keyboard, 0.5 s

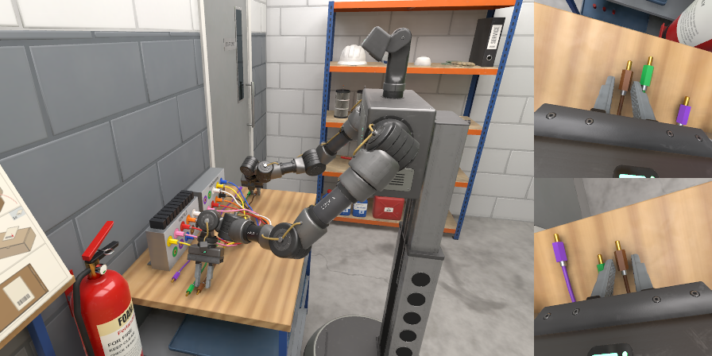R -62 753 1546, 10 88 45, 97 1 -24, 27. L -214 754 865, -10 88 -46, -98 0 21, 27. Base. Camera 771, 0 40 92, 100 0 0

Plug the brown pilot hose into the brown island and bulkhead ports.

R> d1 x27 L> f1 x27
